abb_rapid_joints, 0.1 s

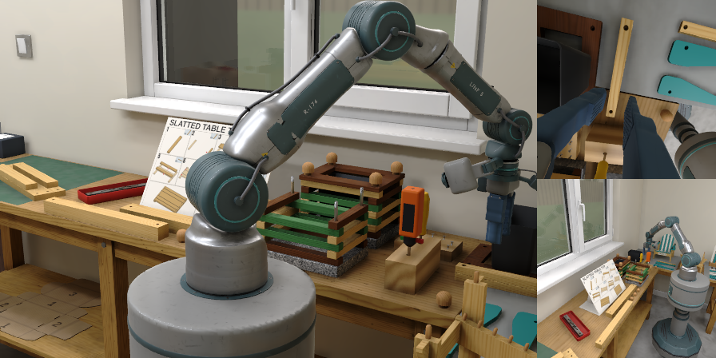R joints 55 42 86 0 53 -121, 389 -504 127, 0 2 -100, -91 41 1, 33. Torso joints 133. Base. Camera -1107 -351 647, 94 22 -27, 23 -97 0
MoveAbsJ [54.7,41.6,86.3,0.4,52.8,-121.0], vmax, fine, tool0;
g_MoveTo 32.6;
Set_torso [133.0];
Set_base [0.0,0.0,0.0];

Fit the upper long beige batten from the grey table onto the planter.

MoveAbsJ [56.3,46.9,83.6,0.1,49.8,-126.4], vmax, fine, tool0;
Set_base [-0.1,-0.1,0.0];
